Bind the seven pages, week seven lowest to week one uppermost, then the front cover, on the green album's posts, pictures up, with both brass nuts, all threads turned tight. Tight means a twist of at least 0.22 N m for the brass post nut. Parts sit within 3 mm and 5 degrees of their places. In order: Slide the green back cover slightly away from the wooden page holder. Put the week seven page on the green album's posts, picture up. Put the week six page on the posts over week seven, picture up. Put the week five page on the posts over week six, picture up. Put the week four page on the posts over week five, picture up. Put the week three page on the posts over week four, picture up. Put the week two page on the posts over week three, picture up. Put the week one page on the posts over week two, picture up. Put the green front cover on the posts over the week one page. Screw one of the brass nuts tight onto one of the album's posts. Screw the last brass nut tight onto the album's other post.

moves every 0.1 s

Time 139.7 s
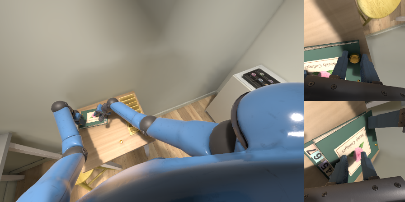C557 R399697345429570501430429500030e500632296 L373700330499600500400499501030e418640264

L499501501500442499500
L499501501500442499500
L499501501500442500500
L500501501500442500500
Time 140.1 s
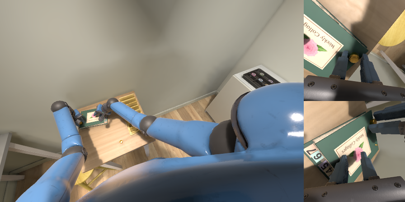C557 R399697345429570501430429500030e500632296 L373700330500600500436500423030e417640264

L500501501500443500500
L499500501500443500500
L499500501500442500500
L499501500500442500500
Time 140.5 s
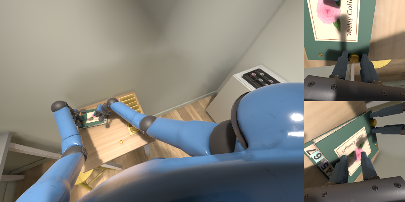C557 R399697345429570501430429500030e500632296 L373700330500600500519500402030e418640264

L499501500500442500500
L500501501500442500500
L500501501500442500500
L499501501500443500500
